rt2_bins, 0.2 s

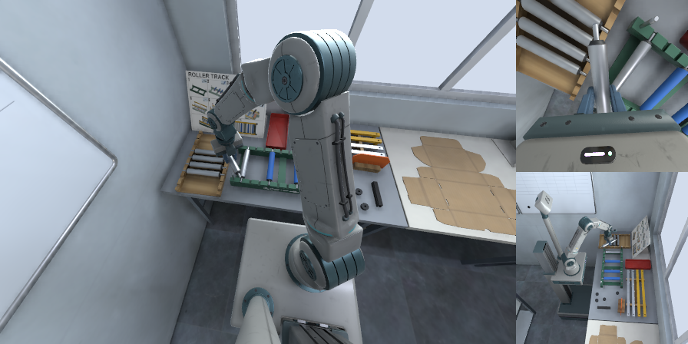R 404 337 134, 0 1 -100, 58 -81 0, 27. Base. Camera -9 160 731, 52 7 -85, 14 -99 0

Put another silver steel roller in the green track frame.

0 141 99 127 128 130 78 254 128 128 128
